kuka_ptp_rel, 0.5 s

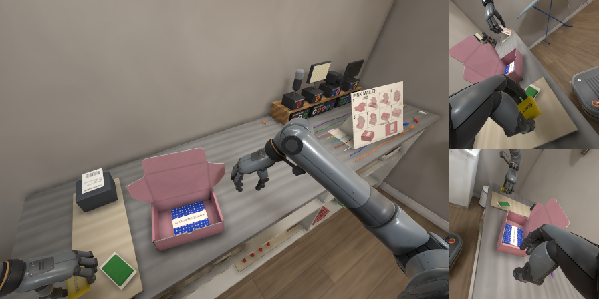R joints 10 51 -6 126 79 -84 -28, 472 -209 1003, -1 1 -100, 36 93 0, 39, tips 16 19 124, 26 75 125, 6 75 125, -15 75 121. L joints -14 91 -13 128 105 -40 -53, 383 295 895, 1 0 -100, -33 94 0, 40, tips 17 -17 123, 26 -73 125, 6 -73 124, -15 -73 121. Torso joints 712. Base. Camera 130 -25 1476, 73 -22 -65, -29 -96 0

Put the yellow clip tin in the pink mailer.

R: PTP_REL {A1 -0.27, A2 0.06, A3 0.23, A4 0.22, A5 0.07, A6 0.02, A7 -0.05}
R: GRIP(39.4)
L: PTP_REL {A1 30.91, A2 -20.92, A3 -17.61, A4 -9.56, A5 -13.19, A6 -17.01, A7 9.22}
L: GRIP(24.9)
